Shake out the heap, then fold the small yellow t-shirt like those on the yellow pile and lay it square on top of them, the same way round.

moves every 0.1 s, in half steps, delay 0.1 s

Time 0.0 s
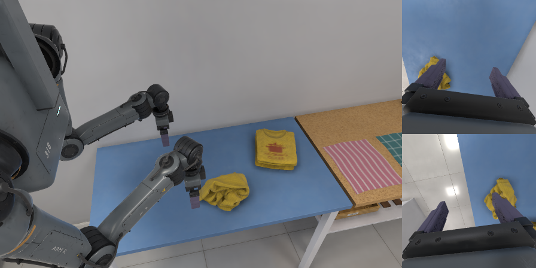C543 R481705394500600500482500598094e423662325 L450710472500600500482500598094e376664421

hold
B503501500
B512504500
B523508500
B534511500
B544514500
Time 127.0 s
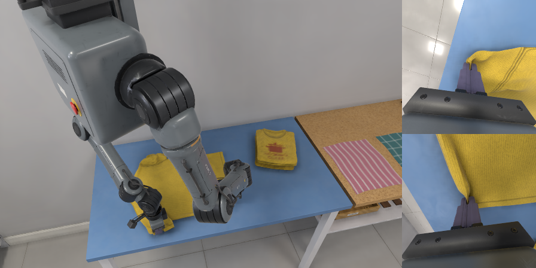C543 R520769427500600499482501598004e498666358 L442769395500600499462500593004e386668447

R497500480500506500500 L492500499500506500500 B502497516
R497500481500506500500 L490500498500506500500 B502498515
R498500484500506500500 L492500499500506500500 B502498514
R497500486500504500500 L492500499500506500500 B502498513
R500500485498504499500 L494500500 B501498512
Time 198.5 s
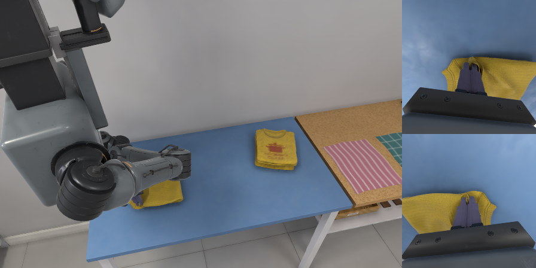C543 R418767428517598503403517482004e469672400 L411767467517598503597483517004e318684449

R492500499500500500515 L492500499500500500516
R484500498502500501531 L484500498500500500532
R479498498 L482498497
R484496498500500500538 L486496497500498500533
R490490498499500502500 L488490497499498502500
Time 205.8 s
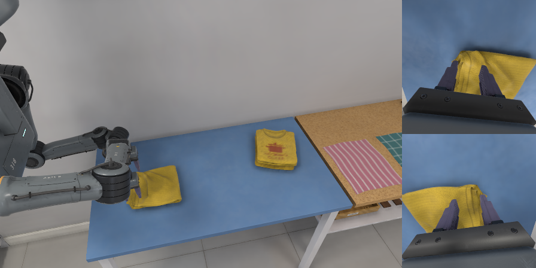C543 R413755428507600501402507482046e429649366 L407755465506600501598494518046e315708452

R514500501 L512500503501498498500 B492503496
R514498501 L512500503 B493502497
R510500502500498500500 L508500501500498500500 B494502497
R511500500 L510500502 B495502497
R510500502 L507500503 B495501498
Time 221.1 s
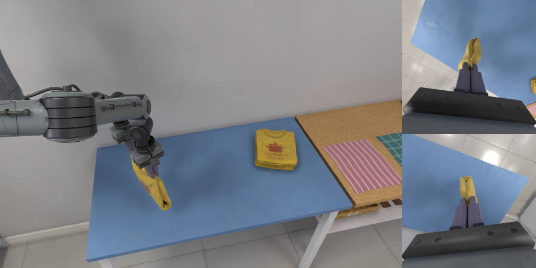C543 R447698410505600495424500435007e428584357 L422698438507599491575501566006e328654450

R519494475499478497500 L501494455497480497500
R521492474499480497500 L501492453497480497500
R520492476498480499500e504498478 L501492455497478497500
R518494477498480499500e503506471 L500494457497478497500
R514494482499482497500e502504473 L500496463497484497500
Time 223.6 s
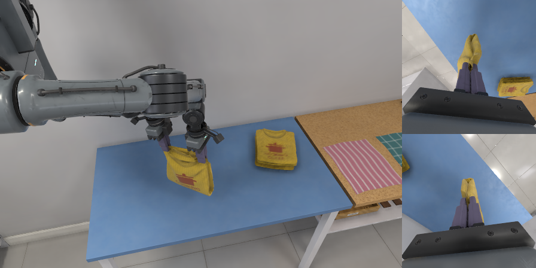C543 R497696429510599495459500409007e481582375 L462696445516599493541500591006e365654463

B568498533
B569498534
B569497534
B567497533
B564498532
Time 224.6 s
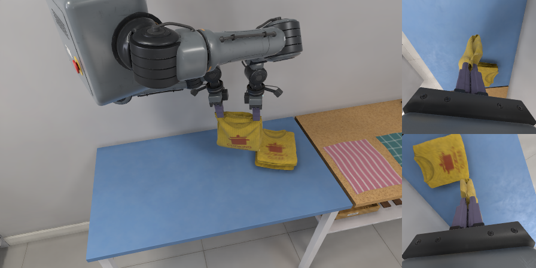C543 R552696485511599498482500402007e549582428 L514696492517599497518500598006e415654486

B532498516
B525499512
B517499508
B508499504
hold
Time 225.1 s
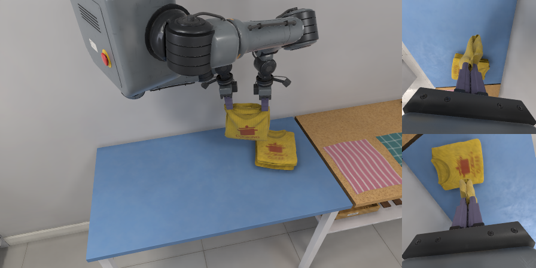C543 R560696496511599498486500401007e559582439 L522696501517599498514500599006e424654491

hold
hold
hold
hold
hold
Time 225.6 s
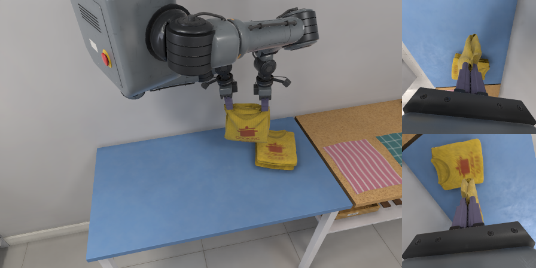C543 R559696495511599498486500401007e559582438 L522696501517599498514500599006e423654491

R500500500
hold
hold
hold
hold
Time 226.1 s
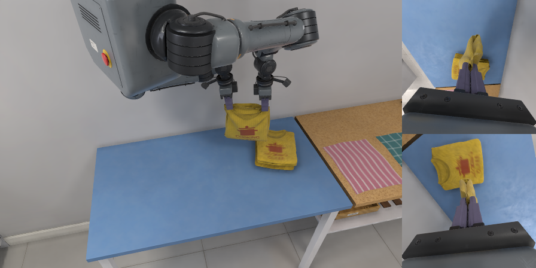C543 R560696496511599498486500401007e559582438 L522696501517599498514500599006e423654491

hold
hold
hold
R500498500 L500498500
Re503504497 Le502514501
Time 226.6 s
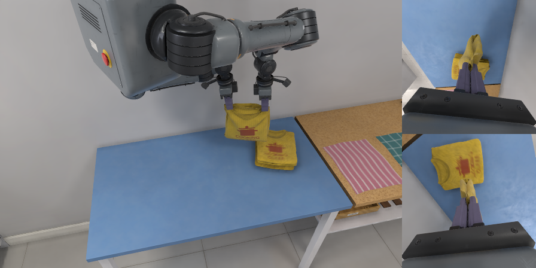C543 R559696496511599498486500401007e559582438 L522696501517599498514500599006e423654491

Re507508494 Le504526501
Re507510494 Le506532500
Re507510494 Le506530500
Re504510495 L500500500e506528500
R500500500e503508497 L500502500e506524500
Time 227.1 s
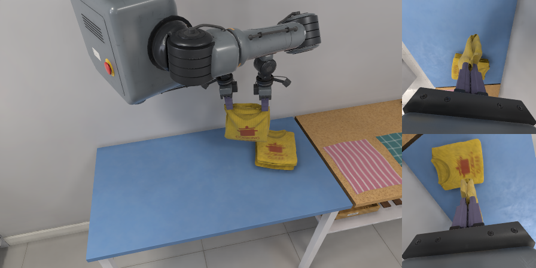C543 R559696496511599498486500401007e561585437 L522696501517599498514500599006e425662491

R500502500e503506499 Le504516501
hold
R500500500
L500500500
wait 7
Le502498484
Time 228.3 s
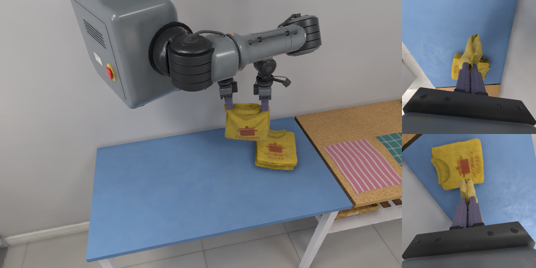C543 R559696496511599498486500401007e561586437 L522696501517599498514500599006e425664492

Le506498474
Le508498475
Le509496478
Le511496477
Le515496478
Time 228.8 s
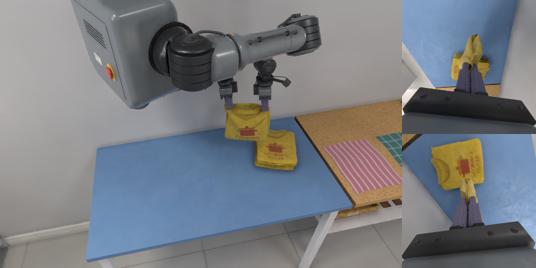C543 R559696496511599498486500401007e561586437 L522696501517599498514500599006e427663485

R503500497 L503500497
R509500493 L509500493499500497500
R519500486499500502500 L516500487500500496500
R525500480501500503500 L523500479498500493500
R531500476501500503500 L531500476499500491500
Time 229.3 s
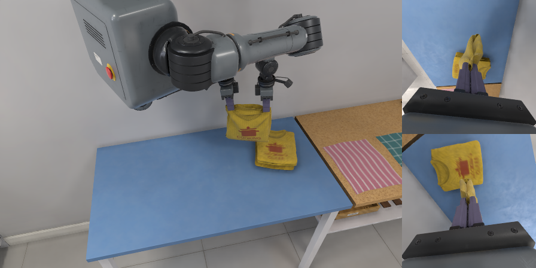C543 R562696493510599498485499401007e563585433 L524696499519598498514500599006e429663485

R532502474 L531500476498498493500
R530502478501500503500 L530500478498498493500
R532502478 L531502476499500491500
R535502477501498503500 L531504476499500491500
R532504478 L532502478497500490500
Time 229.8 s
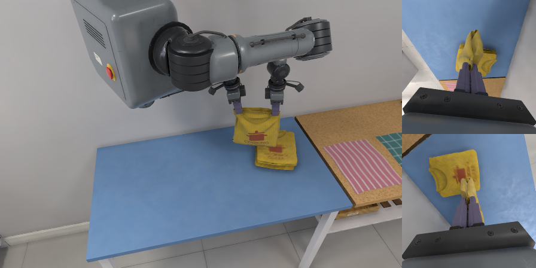C543 R571696487508600499486500401007e566585426 L533697492526596497514499599006e432663489

R532504478501500503500 L534502479497500490500
R532504478 L534502479498500493500
R534504479499500502500 L534502479498500493500
R536504480 L534502479498500493500
R539504479 L535504482500500496500
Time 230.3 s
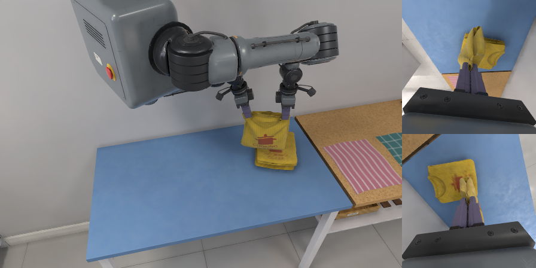C543 R580698481505600499486500401007e568586421 L543697486533594495514500599006e437662493

R540504479 L540504479
R540504479e503496493 L543504478499500497500
R540506479 L540506479500500496500e536486517
R537508482 L537508482e536486518
R533510487 L530508488499500497500e528488511
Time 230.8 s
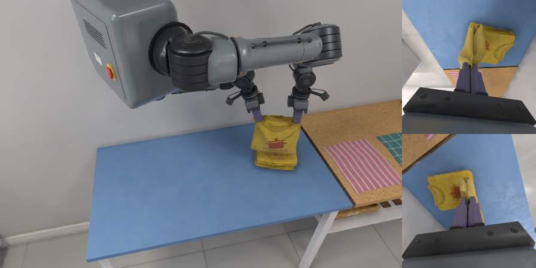C543 R592699475505600499486500401007e569586419 L554699481536593495514499599006e447658497

R525516491 L523514490e519492507
R515524495 L515524495e512494509
R509532499 L512530498e507498509
R508536501 L508536501
R509536506 L508536507
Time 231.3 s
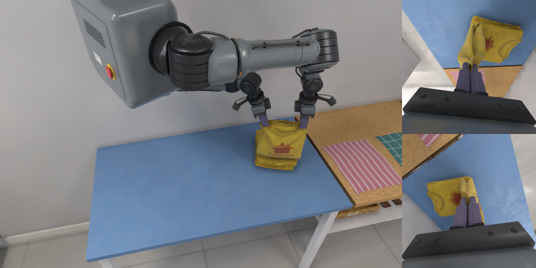C543 R597704474505600499486500401007e568590421 L559704479537593495514500599006e451657499

R508532512e487536516 L506532511
R506532517e482538519 L504532517
R504532523 L504530523
R503528531 L505528532
R505526536 L503526536
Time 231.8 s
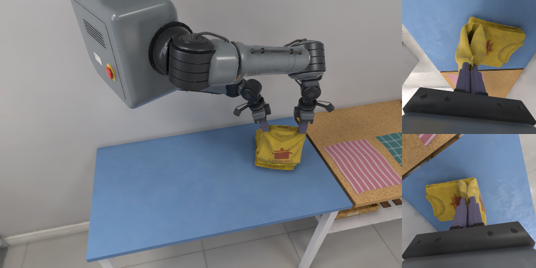C543 R598715478505600499486499401007e562601430 L561714484537593495514500599006e453655502

R503524536 L501522535
R501518530 L500516532501498498500
R500510522e471526529 L500510522
Re485516511
L500500500
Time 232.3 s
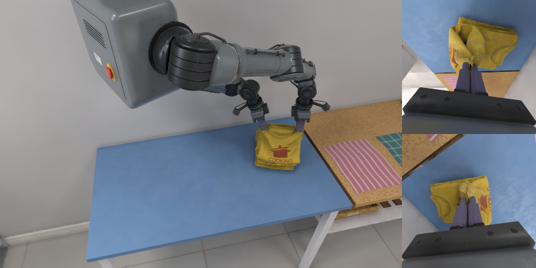C543 R599719486505600499486500401007e554608439 L561719491537593495514500599006e453655505

hold
hold
hold
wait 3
R501498498
Re510498491 Le501508498
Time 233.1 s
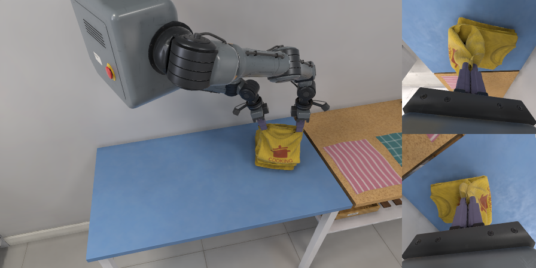C543 R599719486506600499486500401007e554609439 L561719491537593495514500599006e453655505

Re515500489 L502498501e499516497
Re519500486 L500498500e499524497
Re519502484 Le498530495
Re519504484 Le498534493
R500498500e520506482 Le501538492
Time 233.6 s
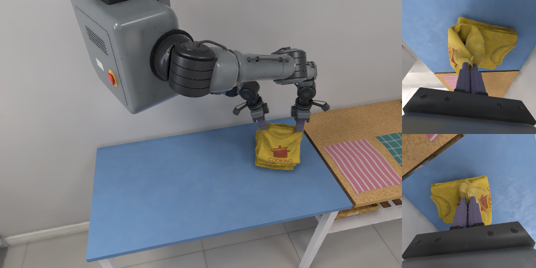C543 R599719486506600499486500401007e558609435 L561719491537593495514500599006e452662504

Re519508484 Le501540492
Re517508485 Le502540490
Re514510486 Le503538488
Re511510487 Le504534489
R500500500e508510490 Le504530489
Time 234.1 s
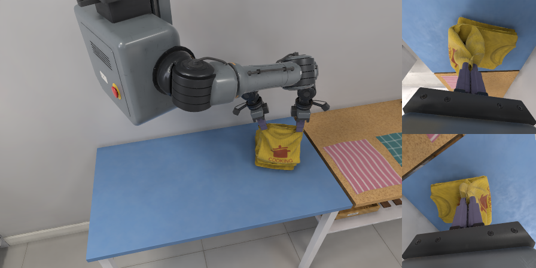C543 R599719486506600499486500401007e563612431 L561719491537593495514500599006e452673501

R500502500e507508492 L500502500e504522491
Re504506495 Le502516494
hold
hold
hold
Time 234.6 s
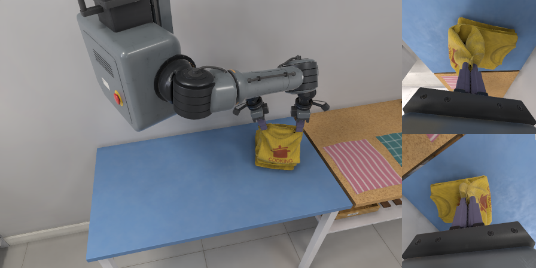C543 R599719486506600499486500401007e564613430 L561719491537593495514500599006e452677500

hold
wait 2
R503500493 L502500494500502500500 B500500502
R506500481500502500500 L506500485 B501501507
R506500474500504500500 L506500479500504500500 B501501510
R506500481502504501500 L506498485 B501501509
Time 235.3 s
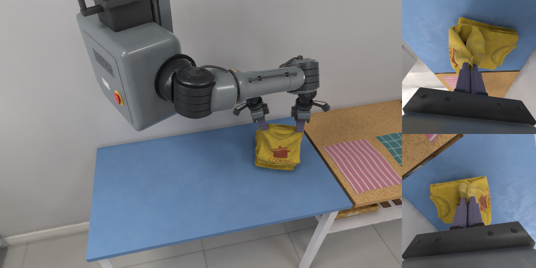C543 R599719485506600499486500401007e566613429 L561719491537593495514499599006e453676500

R503500488 L504500491 B501501506
L501500496
hold
hold
hold
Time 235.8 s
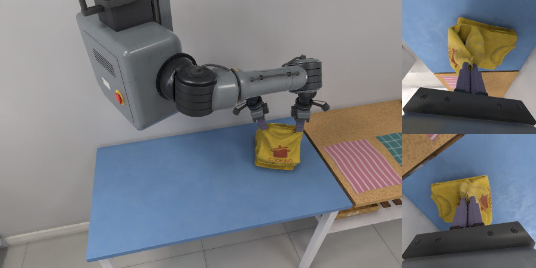C543 R599719486505600500486500401007e567613429 L561719491537593495514500599006e452676500

hold
L500500500
hold
R500504504 L500504504
R502508512 L502508512
R503516520499500497500 L503514520
R504520527500500496500 L504520527
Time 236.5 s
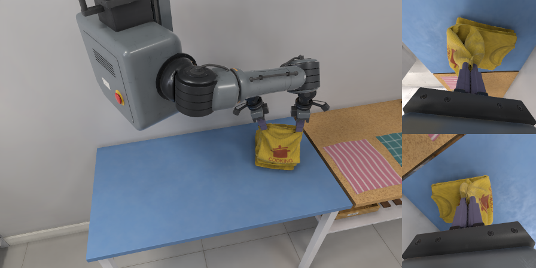C543 R599721488506600499485500401007e565615432 L561721494537593495513500599006e453676501

R503524531 L503524529
R505524530500498496500 L503524529
R505524530 L505522530
R506524533500500496500 L505522532
R504520527 L504520527
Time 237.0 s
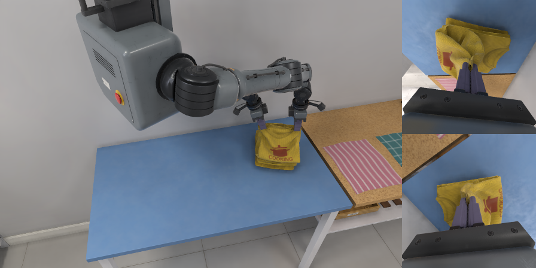C543 R600728497509600499486500401007e555623445 L563728502537593495514500599006e454675505

R503514520499500497500 L501516520
R504508510 L501508509498500499500
hold
R502500501 L503500499500500500500
hold
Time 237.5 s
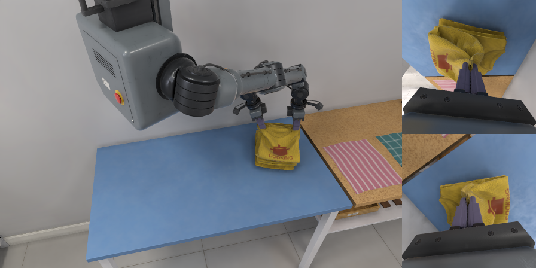C543 R601730500510599498486500401007e548627451 L563730505537593495514500599006e454674506

hold
hold
hold
L500498500
R500498500e514494491 Le501506498
Re523494485 L500498500e500516496
